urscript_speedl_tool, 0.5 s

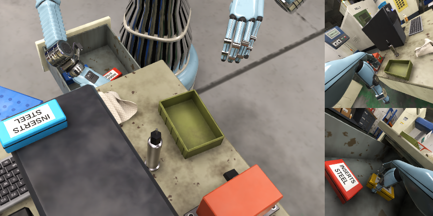R -106 1068 750, 0 100 0, 92 0 -40, 37, tips 21 66 130, 29 119 129, 8 119 128, -12 120 123, -28 130 106. L 241 686 705, 0 100 0, 21 0 98, 108, tips 16 -23 126, 25 -155 127, 6 -155 127, -11 -156 122, -28 -156 103. Camera 1614, 7 82 56, 100 -8 0

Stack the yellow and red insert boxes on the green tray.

speedl(in_tool([0.002, -0.083, -0.038, -0.07, -0.09, -0.03]), a=5) # right
rq_move(202) # right
set_thumb([0.000, 0.000, 0.000]) # right
set_index([0.000, 0.000, 0.000]) # right
set_middle([0.000, 0.000, 0.000]) # right
set_ring([0.000, 0.000, 0.000]) # right
set_little([0.000, 0.000, 0.000]) # right
speedl(in_tool([0.000, 0.000, 0.000, 0.00, 0.00, 0.00]), a=5) # left
rq_move(0) # left
set_thumb([0.000, 0.000, 0.000]) # left
set_index([0.000, 0.000, 0.000]) # left
set_middle([0.000, 0.000, 0.000]) # left
set_ring([0.000, 0.000, 0.000]) # left
set_little([0.000, 0.000, 0.000]) # left
